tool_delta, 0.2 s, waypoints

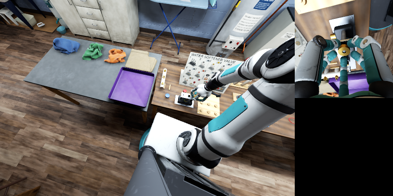R 384 733 332, -10 99 3, -98 -9 -17, 33, tips 0 -25 147, 24 -8 147, 14 20 146, -15 20 147, -23 -8 146. Base. Camera 1674, 0 92 40, 100 0 0

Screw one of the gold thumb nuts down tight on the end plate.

R500500501500500455499t500500500i500500500m500500500r500500500l501500500 B500500500
